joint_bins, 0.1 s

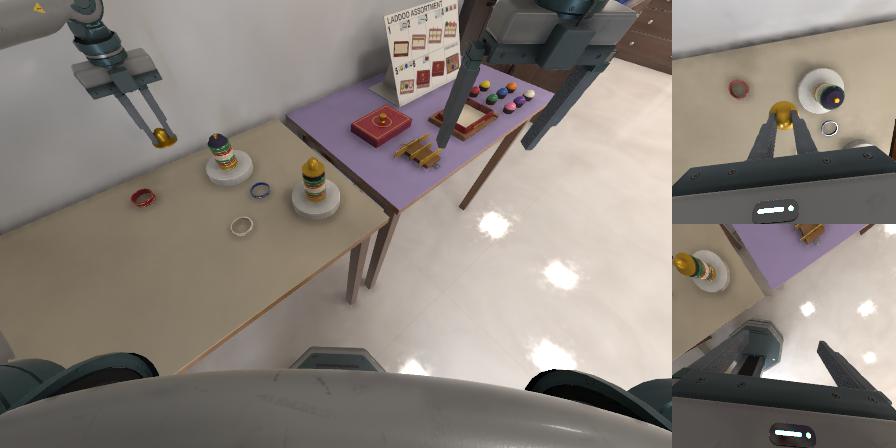R joints 118 48 -91 120 -64 98 -107, 470 -228 319, 0 0 -100, 0 -100 0, 128. L joints 109 57 -107 87 -80 90 -111, 633 451 192, 0 0 -100, 65 -76 0, 27. Torso joints 657. Base. Camera 126 3 570, 56 2 -83, 3 -100 0

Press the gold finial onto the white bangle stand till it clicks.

128 128 128 128 128 128 128 255 126 118 130 119 129 128 129 27 128 128 128 128
